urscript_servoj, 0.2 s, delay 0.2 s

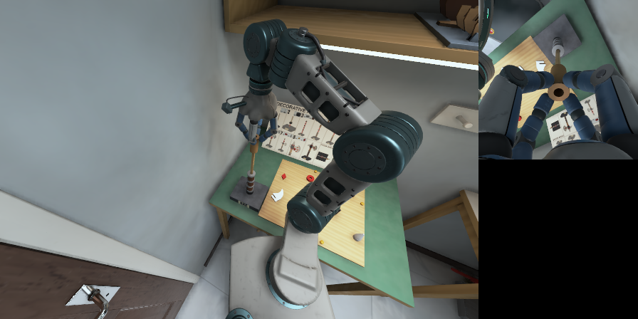R joints 20 -60 -10 88 0 101 56, 419 109 413, 1 0 -100, 95 -30 0, 24, tips 0 -21 158, 22 0 157, 0 22 157, -22 0 157. Torso joints 584. Base. Camera 17 163 771, 64 0 -77, 0 -100 0
servoj([0.3529, -1.0385, -0.1813, 1.5445, 0.0017, 1.7713, 0.9860])
rq_move(217)
set_thumb([0.000, -0.021, 0.158])
set_index([0.022, 0.000, 0.157])
set_middle([0.000, 0.022, 0.157])
set_ring([-0.022, 0.000, 0.157])
set_torso([0.584])
set_base([0.000, 0.000, 0.0000])

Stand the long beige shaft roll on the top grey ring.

servoj([0.4312, -1.1419, -0.1845, 1.7181, 0.0195, 1.6003, 0.9929])
rq_move(240)
set_thumb([0.000, -0.015, 0.155])
set_index([0.014, -0.001, 0.154])
set_middle([0.001, 0.014, 0.154])
set_ring([-0.016, -0.001, 0.155])
set_base([0.000, 0.000, -0.0001])
